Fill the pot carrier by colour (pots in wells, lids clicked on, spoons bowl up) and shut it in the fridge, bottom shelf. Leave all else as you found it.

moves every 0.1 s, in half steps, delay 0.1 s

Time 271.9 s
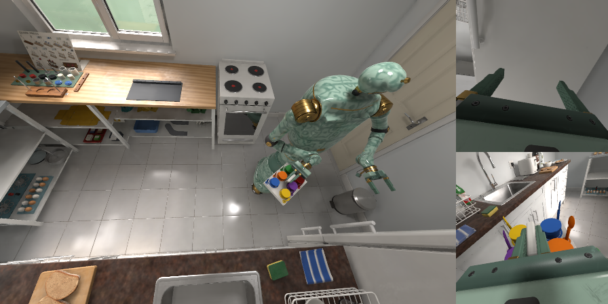C560 R614721329426531440437500578016e594717402 L754709310519500402598500519077e788695420

L435532465500492500475
L425538458500488500500
L418540457500488500500
L416540458500488500500
L416540458500488500500
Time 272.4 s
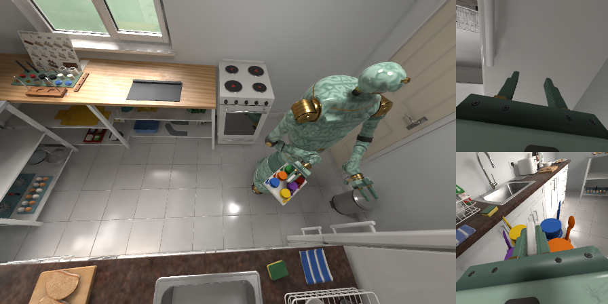C560 R614721329426531440437500578016e595717402 L734719298529500404596500529052e764711408

L418540457500490500500
L418540457500490500500
L423538458500488500500
L428534463501490502500
L447526473502494501500
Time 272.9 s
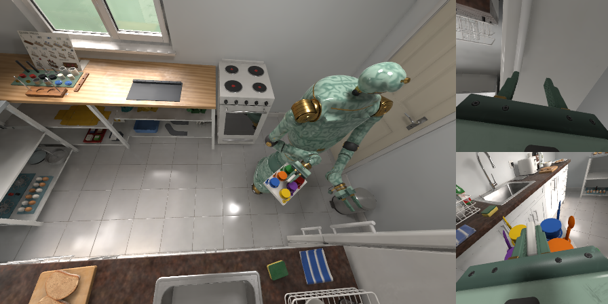C560 R614721329426531440437500578016e595717402 L713730287539499408592500539052e736714393

L469516483502496499500
L488508493
hold
hold
L501498502
L500498500500500500493
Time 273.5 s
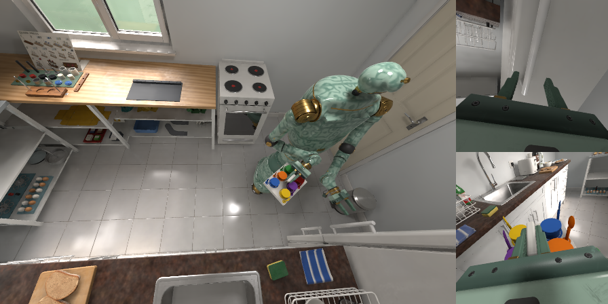C560 R614721329426531440437500578016e594717402 L708732284540500409591500540052e730713390

L504498491
L510498477
L517500456501498502500
L522500441
L523498438
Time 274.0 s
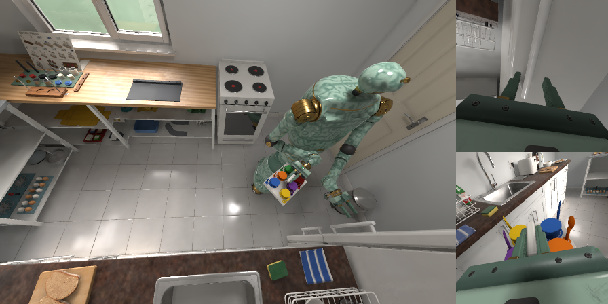C560 R614721329426531440437500578016e594717402 L710732279541500409591500541045e729711386

L523498444
L520498458
L516498467
L512498476
L510498483
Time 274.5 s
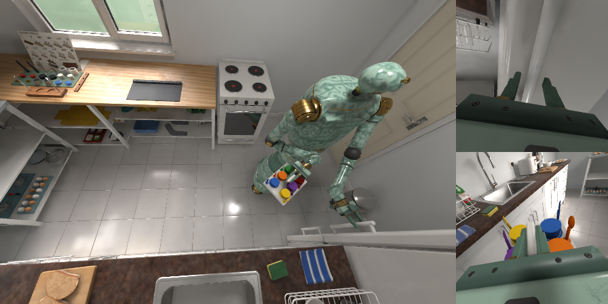C560 R614721329426531440437500578016e594717402 L716732264541500409591500541045e726703373

hold
L501498498
hold
L501498502500500500460
L501500502500500500460
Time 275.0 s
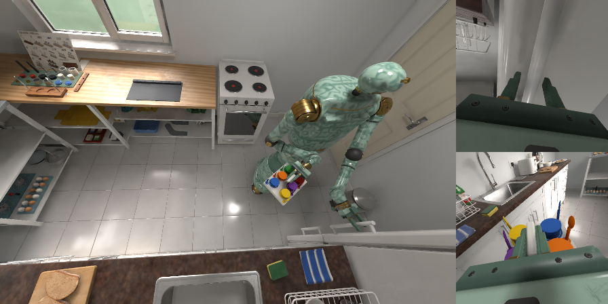C560 R614721329426531440437500578016e594717402 L717732262541500409591500541045e726702371

L501498502500500500460
hold
hold
hold
L502498508
L503498518
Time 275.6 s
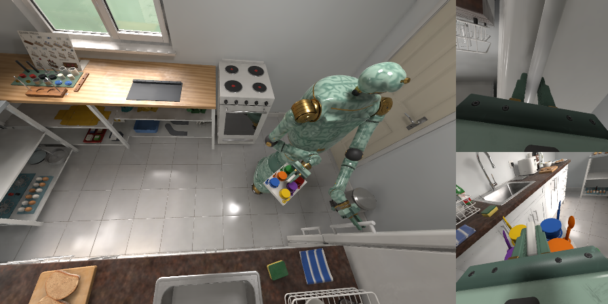C560 R614721329426531440437500578016e594717402 L717732263541501409591500541022e726702371

L503498528498502499500
L502498541498504499500
L507498564
L510498593498506499500
L515498606498506499500
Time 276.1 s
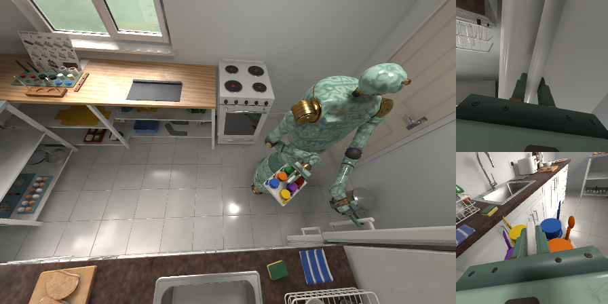C560 R613721328426531440437500578016e594717402 L717732269538500407593500538022e731707378

L517500597500506500500
L516500576500504500500
L514500562500504500500
L514500562500504500500
L519500572500504500500
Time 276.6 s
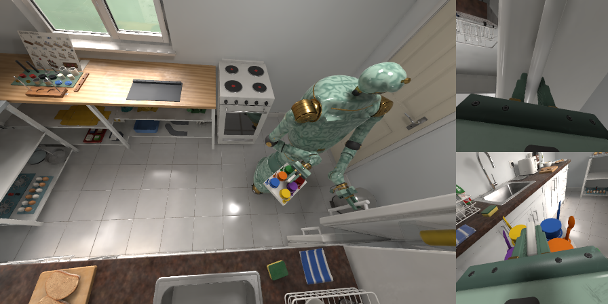C560 R614721329426531440437500578016e594717402 L723732293531500405595500531022e749715402

L521500573499504498500
L520500567499506498500
L521500563499506498500
L523498564501506498500
L526498566501508498500
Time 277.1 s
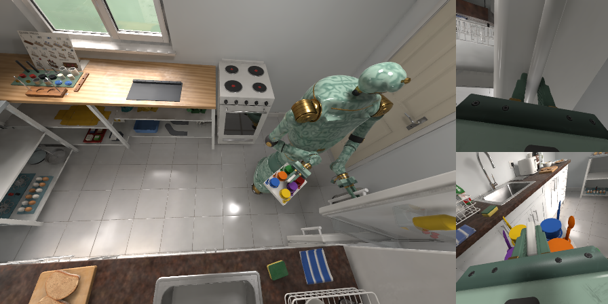C560 R614721329426531440437500578016e594717402 L729732310525501403597500525022e762713417

L529498565501508498500
L531496562499504498500
L532496560499502498500
L534496557499502498500
L539496560500502500500
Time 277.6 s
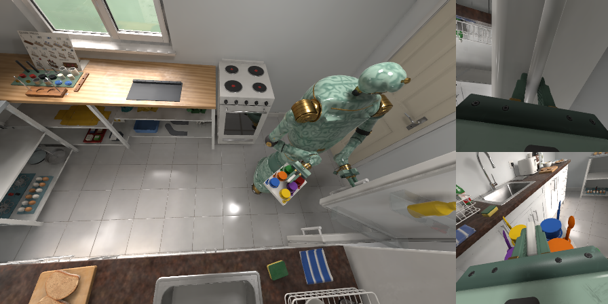C560 R614721329426531440437500578016e594717402 L737732325518502402598500518022e773706427

L541494560500502500500
L541494555500502500500
L540494551498500501500
L544494550498500501500
L546494550498502501500
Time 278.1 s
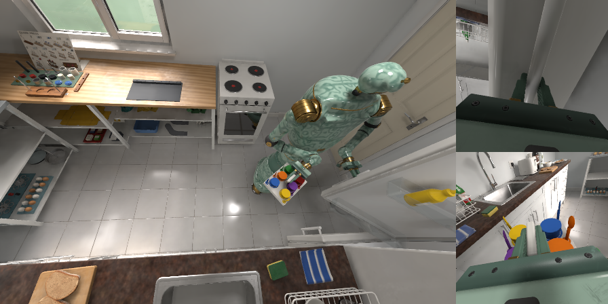C560 R614721329426531440437500578016e594717402 L749732341512502401599500512022e787692439

L547494545498502501500
L549494543500500500500
L553492544500500500500
L554492541498502501500
L553492536498500501500
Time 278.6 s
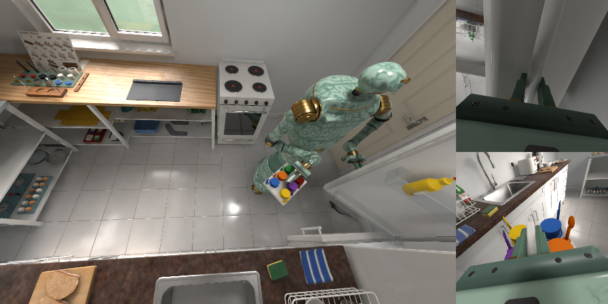C560 R614721329426531440437500578016e594717402 L761732354506502400600500506022e795678443

L552492534498500501500
L556492533498500501500
L558492532498500501500
L557492528499500502500
L557492526
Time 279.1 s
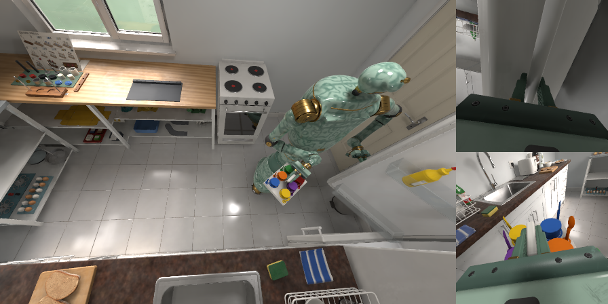C560 R614721329426531440437500578016e594717402 L774732364503502400600501503022e800669443

L559492528499498502500
L561492527497498503500
L558494524497500503500
L558494524499500504500
L560496523501502504500
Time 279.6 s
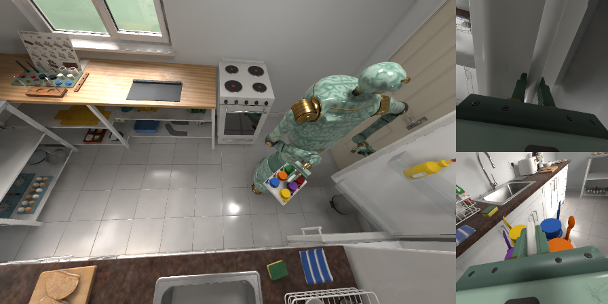C560 R614721329426531440437500578016e594717402 L790732373501500400600501501022e803661442

L561496521501502502500
L561496521499500502500
L563496521499500502500
L563496519501500502500
L572496520500500500500
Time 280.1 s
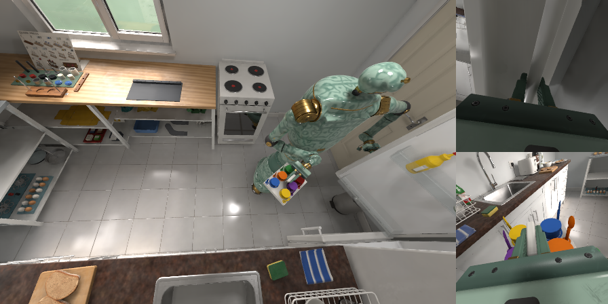C560 R614721329426531440437500578016e594717402 L803732379495499400600501495022e803660442

L585498523500502500500
L584498519500502500500
L564498514
L537498507501496502500
L515498502
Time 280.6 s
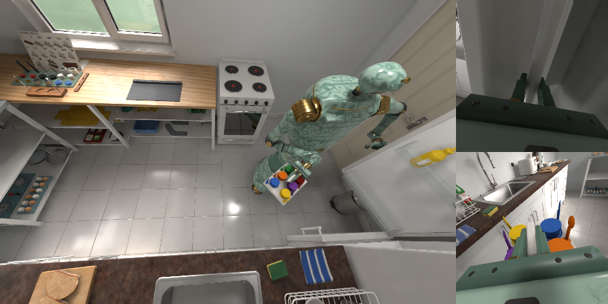C560 R614721329426531440437500578016e594717402 L821732385490499400600500490022e802664443

hold
hold
L504498499501496502526
hold
hold
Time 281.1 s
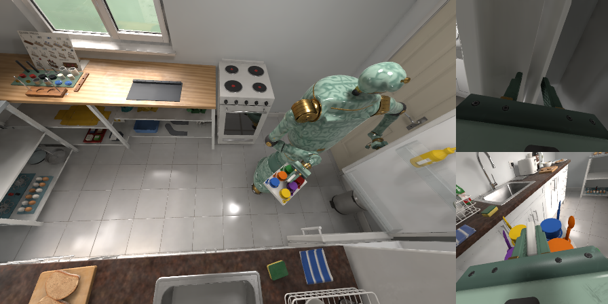C560 R614721329426531440437500578016e594717402 L822732385492499400600501492048e802664443

hold
L501500504
L501500512
L503500526
L505500548
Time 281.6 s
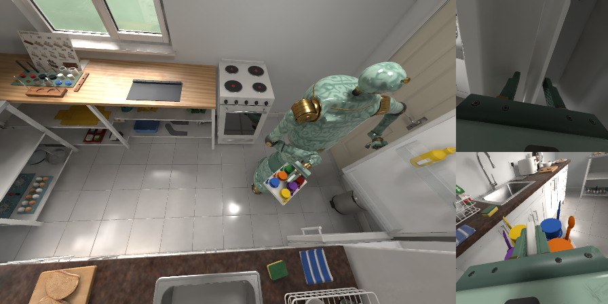C560 R614721329426531440437500578016e594717402 L822732387492499400600501492048e801664444

L508500568
L508500578
L507500575
L504500555
L503500534
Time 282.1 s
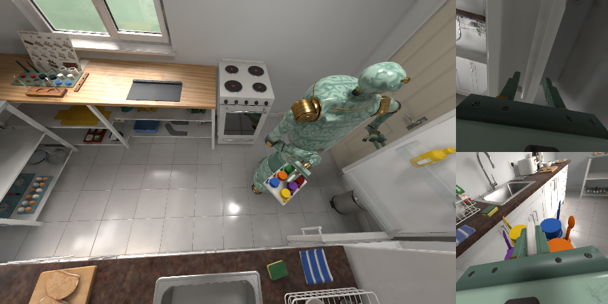C560 R614721329426531440437500578016e594717402 L824732404492500400600501492048e799666449

L502500516
hold
hold
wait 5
B501500502
B504501509
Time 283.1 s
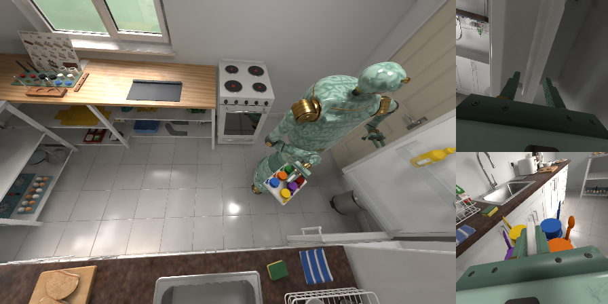C560 R614721329426531440437500578016e595717401 L824732407492499400600501492048e797668451

L500500500 B508502519
B513504529
B517505538
B521507547
B524508556
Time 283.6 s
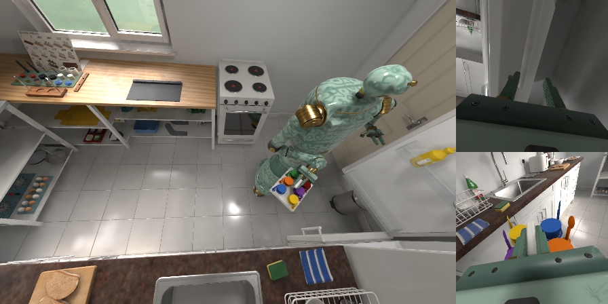C560 R628721316434531432428500569016e601717386 L828732419504499400600501504048e796668459

B527509562
B530510568
B532511573
B533512578
B534512579
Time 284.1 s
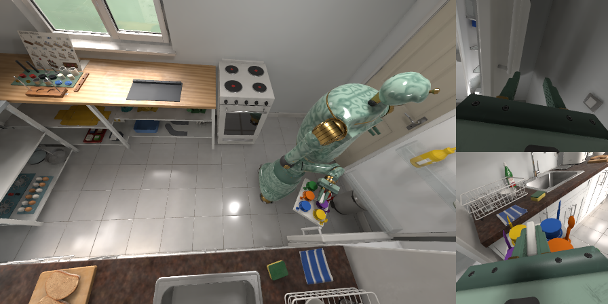C560 R665721294454531417413500549016e620717355 L832732445530500405595501530048e790668476

B535512581
B535512581
B534512580
B533512576
B532511572
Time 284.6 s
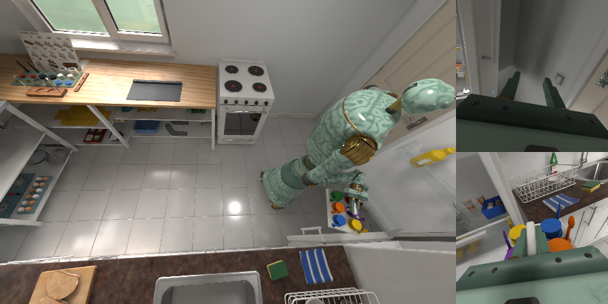C560 R713721282481531407402500521016e652717327 L827732476557500418582501557048e778668493

B530510568
L500500500499500498500 B526509561
B524508555
B520506547
B517505538
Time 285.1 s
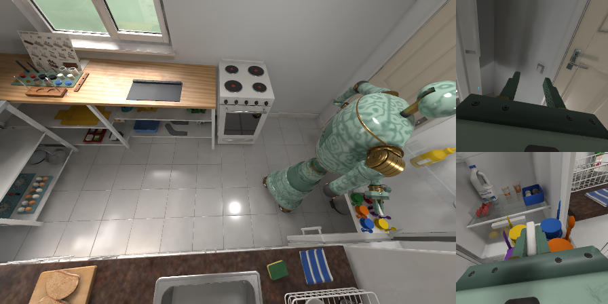C560 R747721283500531405400500500016e676717314 L819732495573499431569501573048e768668501

L498498501 B513504528
B508502518
B503501509
hold
hold
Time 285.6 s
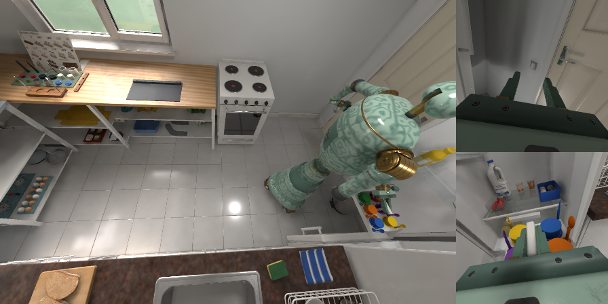C560 R759721285508531405400500492016e689717310 L815732502578499437563501578048e762668505

hold
hold
R506494492
R511494480
R525494462500502500500
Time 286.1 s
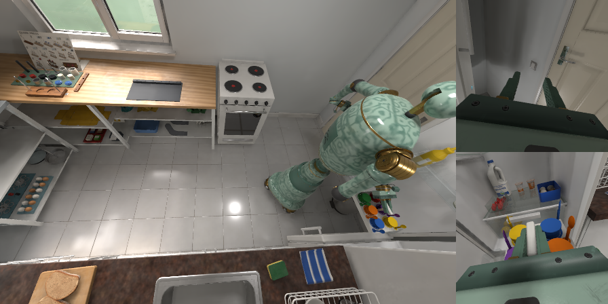C560 R760721283508531405400500492016e689717309 L815732502578499437563501578048e763668505

R537492445500504500500
R546490432498504501500
R549490427498504501500
R550490425500504500500
R550488425500504500500
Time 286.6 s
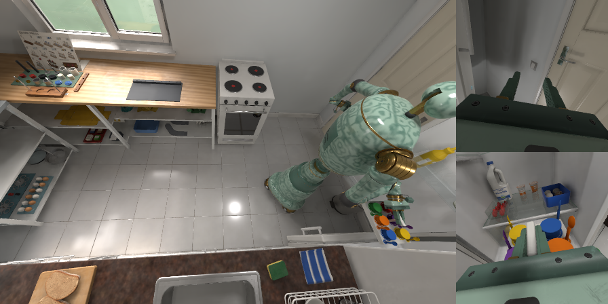C560 R773720264504530405400500496016e701716298 L815732502578499437563501578048e763668505

R546488430500504500500
R540490440500504500500e541480458
R530492457e531484467
R518492475
R508492490
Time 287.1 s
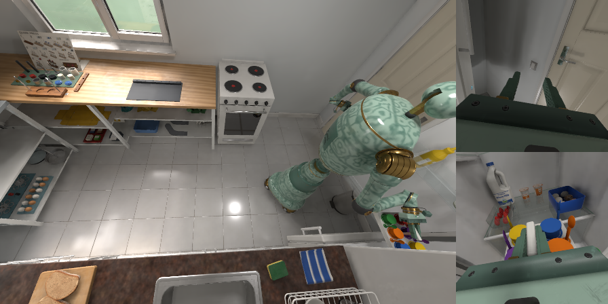C560 R783719250501530405400500499016e711712290 L815732502578499437563501578048e763668505

hold
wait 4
R499496504
hold
hold
hold
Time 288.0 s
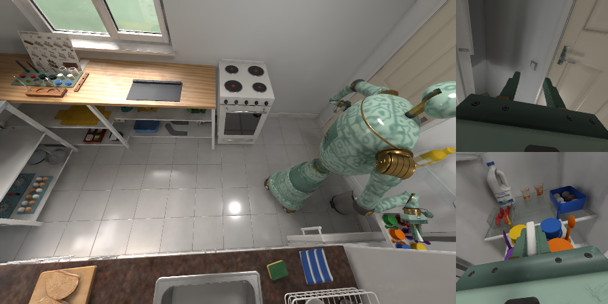C560 R783719250501530405400500498016e711711289 L815732502578499437563501578048e763668505

R498496486
R500496467
R499498440
R499500418
R496498408
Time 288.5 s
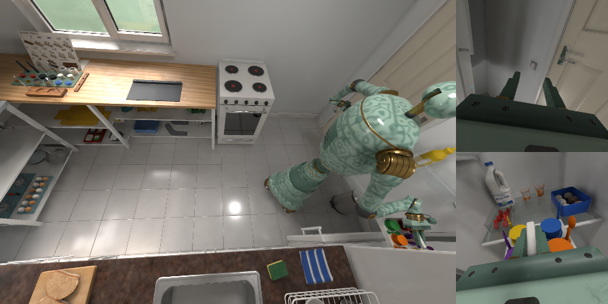C560 R784720238502530405400500498016e710707282 L815732502578499437563501578048e763668505

R497494410
R498492414
R498492414
R497494412
R497494410500502500500
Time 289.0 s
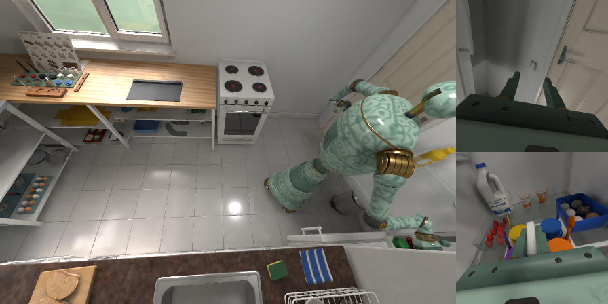C560 R784721213502530405400500498016e710698270 L815732502578499437563501578048e763668505

R497492412e513460463
R498492414
R497492412
R498494414
R496492416
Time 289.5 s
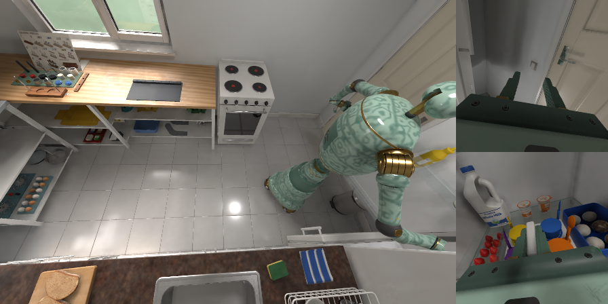C560 R784721188501529404400500499016e715689262 L815732502578499437563501578048e762668505

R497494424
R497496443
R499502465
R500510484
R498514494502500499500
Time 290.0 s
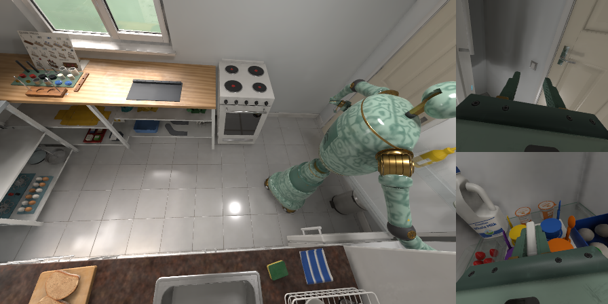C560 R784723174501530404400500499016e723684261 L815732502578499437563501578048e763668505

R498518501
R499516502
hold
hold
R501494502
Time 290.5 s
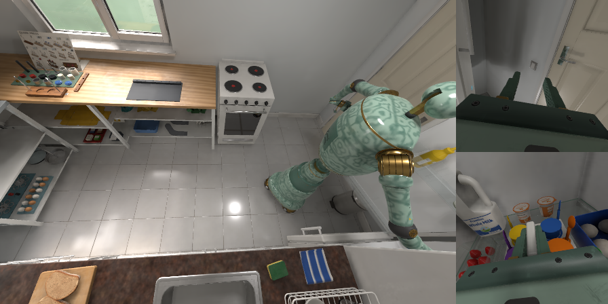C560 R784727173501531405400500499016e725685262 L815732502578499437563501578048e763668505

hold
hold
hold
R497496503
R499500502
R499502502
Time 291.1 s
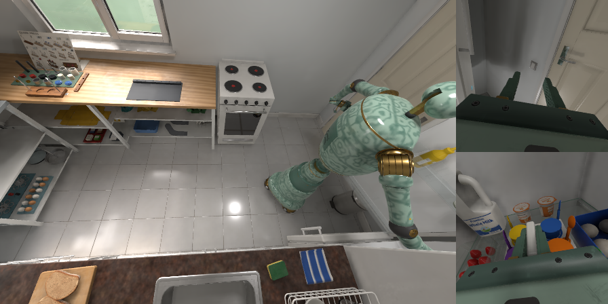C560 R784727173502530405400500498016e725685262 L815732502578499437563501578048e763668505

R499504502
R499506502
R501496502
hold
hold
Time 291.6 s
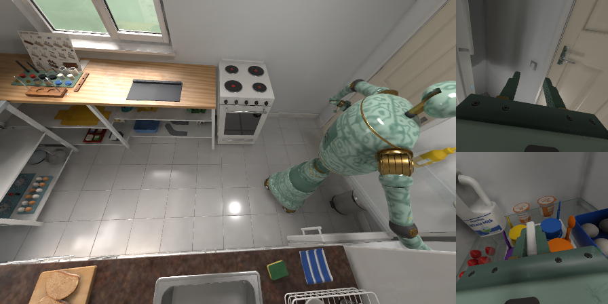C560 R784727173502530405400501498016e725685262 L815732502578499437563501578048e762668505

hold
hold
hold
R499496502500500500500
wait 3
R500498500500500500526
hold
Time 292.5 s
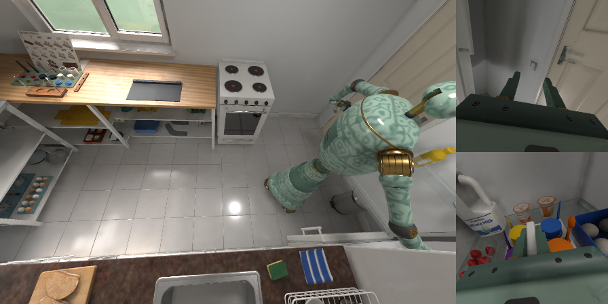C560 R784727173502530405400501498016e725685262 L815732502578499437563501578048e762668505

hold
hold
R499502504
R499496519501500502500
R500490533
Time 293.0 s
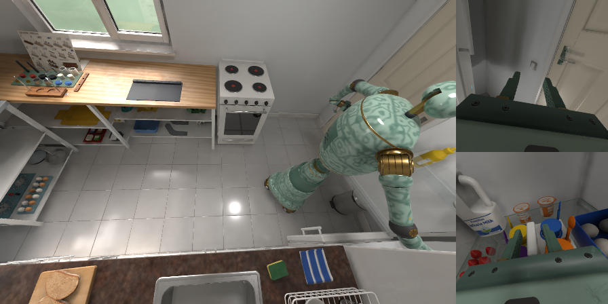C560 R784727174502530405400500498042e724685262 L815732502578499437563501578048e762668505

R500488548
R500488562
R500488570
R501492581
R500498595
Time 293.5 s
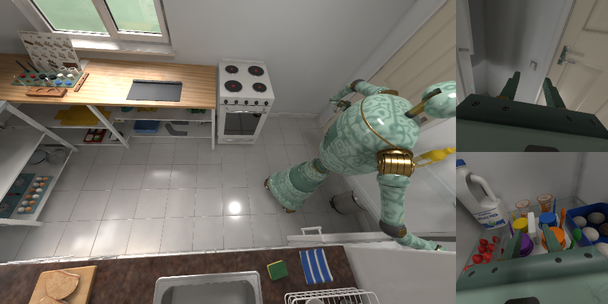C560 R784724190502530405400500498042e714691264 L815732502578499437563501578048e762668505

R500498603
R499498606
R496498609
R491494606
R485492607499500502500
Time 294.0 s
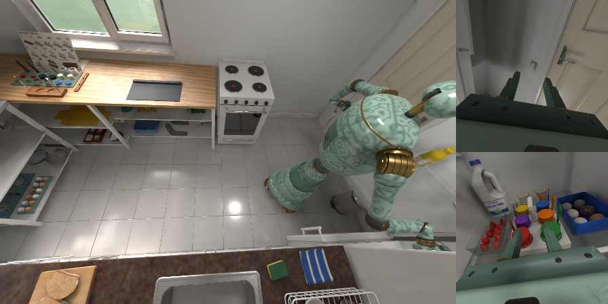C560 R783723218502531405400500498042e709702274 L815732502578499437563501578048e763668505

R478490605499498502500
R474490604500498500500
R469488601500498500500e473530548
R464486600498498501500
R464486598498498501500
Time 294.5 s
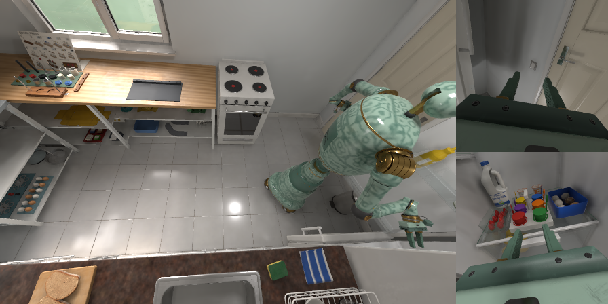C560 R775720246504531405400500496042e701711287 L815732502578499437563501578048e762668505

R463486601500498500500
R463484601500498500500
R462484599498496501500
R465486594
R468488583500498500500
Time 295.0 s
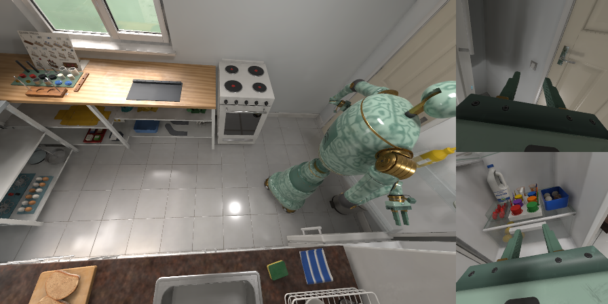C560 R765715272507530405400500493042e693717304 L815732502578499437563501578048e762668505

R477490562e483510554
R487494537
R496498516
R499500504
hold
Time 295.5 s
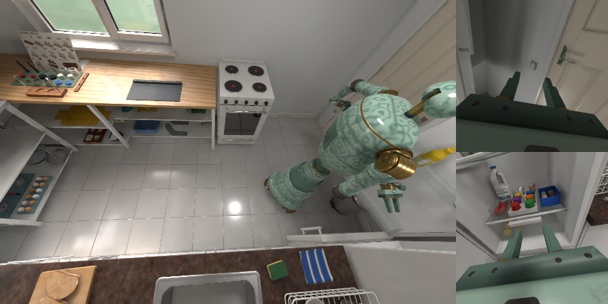C560 R760713284507531405400500492042e691718312 L815732502578499437563501578048e763668505

hold
hold
hold
R499502498
hold
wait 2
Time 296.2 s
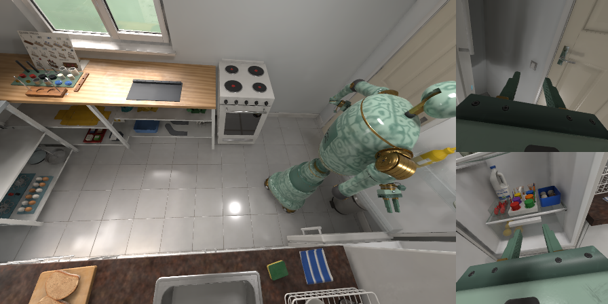C560 R760714284507531405400500492042e691718312 L815732502578499437563501578048e763668505

B499500497
B495499489
B490497479
B485496469
B481496460
B477495451
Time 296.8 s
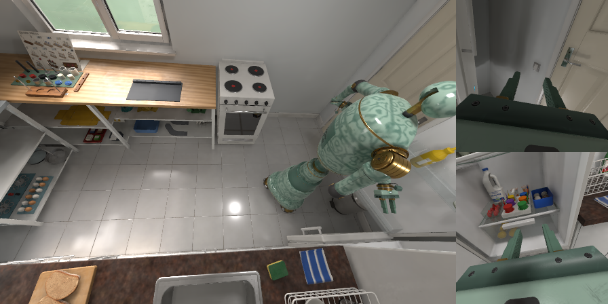C560 R748714282500531405400500500042e679718316 L818732496573499432568501573048e767668501

B474495443
B471494436
B468494431
B465493426
B464493422
